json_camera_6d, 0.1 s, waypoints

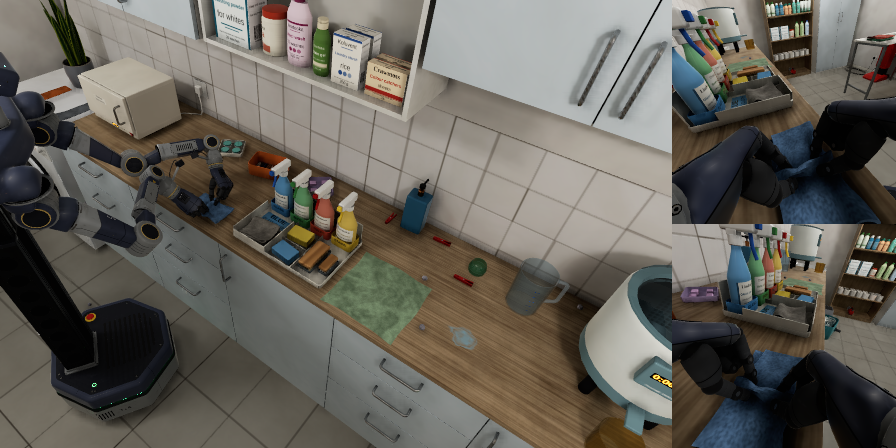R -527 -58 1700, 23 37 90, 81 44 -38, 1, tips 18 34 125, 17 55 126, 7 44 66, -10 40 58, -21 40 53. L -493 -90 1734, -33 89 31, -82 -43 38, 2, tips 17 -31 125, 18 -52 126, 7 -43 66, -10 -40 59, -21 -40 53. Base. Camera 1197, 7 -71 -70
{"right": {"position": [-0.527, -0.058, 1.700], "rotation": [0.540, -0.818, 0.199, 0.811, 0.442, -0.384], "gripper": 0.001, "thumb": [0.018, 0.034, 0.125], "index": [0.017, 0.055, 0.126], "middle": [0.007, 0.044, 0.066], "ring": [-0.010, 0.040, 0.058], "little": [-0.021, 0.040, 0.053]}, "left": {"position": [-0.493, -0.090, 1.734], "rotation": [-0.473, 0.128, -0.872, -0.818, -0.433, 0.380], "gripper": 0.002, "thumb": [0.017, -0.031, 0.125], "index": [0.018, -0.052, 0.126], "middle": [0.007, -0.043, 0.066], "ring": [-0.010, -0.040, 0.059], "little": [-0.021, -0.040, 0.053]}, "base": [0.000, 0.000, 0.000]}

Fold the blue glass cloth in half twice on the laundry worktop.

{"right": {"position": [-0.527, -0.058, 1.700], "rotation": [0.532, -0.822, 0.204, 0.818, 0.437, -0.375], "gripper": 0.000, "thumb": [0.016, 0.048, 0.120], "index": [0.019, 0.042, 0.120], "middle": [0.007, 0.044, 0.064], "ring": [-0.010, 0.041, 0.057], "little": [-0.021, 0.040, 0.052]}, "left": {"position": [-0.494, -0.089, 1.735], "rotation": [-0.470, 0.141, -0.871, -0.821, -0.432, 0.373], "gripper": 0.000, "thumb": [0.016, -0.047, 0.120], "index": [0.019, -0.038, 0.120], "middle": [0.007, -0.043, 0.064], "ring": [-0.010, -0.041, 0.058], "little": [-0.021, -0.041, 0.053]}, "base": [0.000, 0.001, 0.000]}
